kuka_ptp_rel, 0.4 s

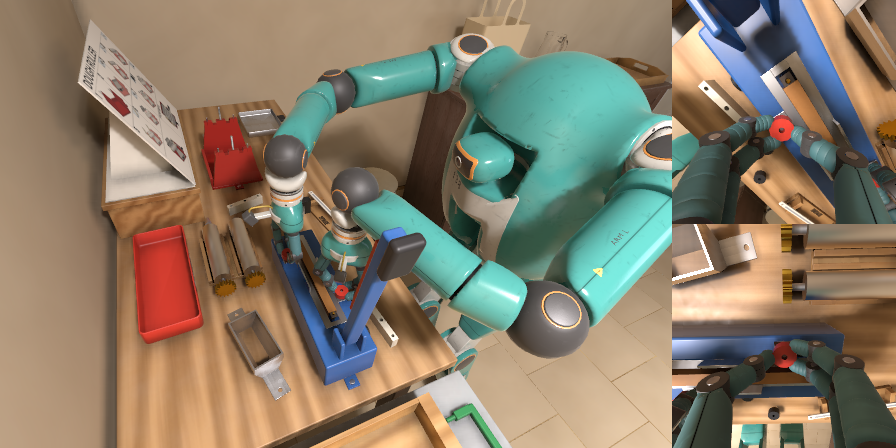R joints 85 31 -64 72 -102 92 -36, 541 -65 94, 0 -1 -100, 3 -100 1, 13, tips 0 -17 144, 12 14 146, -12 12 146. L joints 75 34 -55 92 -109 100 30, 476 60 94, 1 0 -100, 80 -60 1, 12, tips 0 15 144, 12 -18 146, -12 -10 145. Torso joints 474. Base. Camera 695 435 654, -34 -66 -67, -91 40 7

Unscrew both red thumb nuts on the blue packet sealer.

R: PTP_REL {A1 1.34, A2 1.07, A3 -2.78, A4 0.65, A5 2.19, A6 -1.92, A7 -46.38}
R: GRIP(0.0)
L: PTP_REL {A1 0.03, A2 0.15, A3 -0.04, A4 -0.06, A5 -0.03, A6 -0.21, A7 47.02}
L: GRIP(0.0)
